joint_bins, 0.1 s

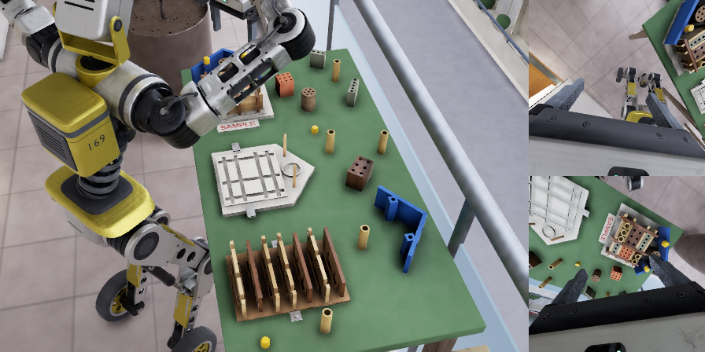R joints 119 25 -93 96 -63 97 -108, 400 -65 273, 0 0 -100, 0 100 0, 110. L joints 1 119 31 123 -48 97 -136, 282 290 297, 0 0 -100, 0 -100 0, 110. Torso joints 391. Base. Camera -498 -944 1112, 50 44 -74, 65 -76 -2

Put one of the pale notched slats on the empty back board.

128 128 128 127 128 128 127 255 127 129 128 127 128 127 128 255 128 128 128 127
